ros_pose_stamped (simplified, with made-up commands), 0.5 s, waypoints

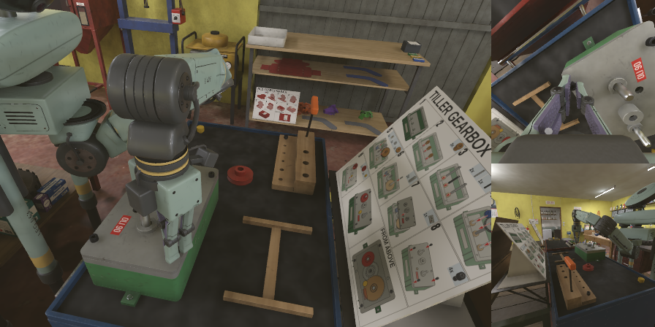R 490 -349 113, 1 -1 -100, -70 71 -1, 9. Base. Camera 558 -651 480, 9 81 -58, 100 -7 6
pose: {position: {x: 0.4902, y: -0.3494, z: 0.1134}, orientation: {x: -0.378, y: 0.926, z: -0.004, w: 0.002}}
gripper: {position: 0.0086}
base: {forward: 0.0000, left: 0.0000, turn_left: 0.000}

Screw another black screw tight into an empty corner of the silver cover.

pose: {position: {x: 0.4910, y: -0.3494, z: 0.1067}, orientation: {x: -0.168, y: 0.986, z: -0.005, w: 0.002}}
gripper: {position: 0.0000}
base: {forward: 0.0000, left: 0.0001, turn_left: 0.000}
